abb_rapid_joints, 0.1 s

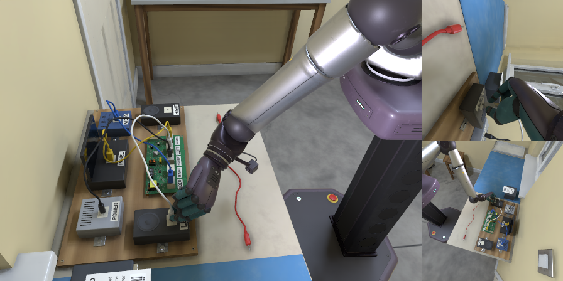R joints -48 68 -33 101 -30 -62 -23, 588 283 72, 77 11 -62, -8 99 7, 0, tips 16 36 124, 17 57 125, 7 45 63, -10 43 56, -22 42 51. Torso joints 710. Base. Camera 545 690 656, -5 -74 -68, -100 4 3
MoveAbsJ [-47.8,67.9,-33.2,101.4,-30.4,-61.9,-23.2], vmax, fine, tool0;
g_MoveTo 0.0;
Set_thumb [15.5,36.1,123.7];
Set_index [16.6,56.6,125.5];
Set_middle [6.7,45.4,62.7];
Set_ring [-9.8,42.6,55.8];
Set_little [-22.0,42.1,50.9];
Set_torso [710.3];
Set_base [0.0,0.0,0.0];

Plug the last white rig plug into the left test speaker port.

MoveAbsJ [-47.0,68.9,-32.6,100.9,-30.1,-63.0,-23.1], vmax, fine, tool0;
Set_thumb [20.0,60.7,112.9];
Set_index [21.0,30.0,112.3];
Set_middle [6.7,45.0,63.0];
Set_ring [-10.1,42.6,55.8];
Set_little [-21.5,41.7,51.1];
Set_base [-0.1,0.0,0.0];
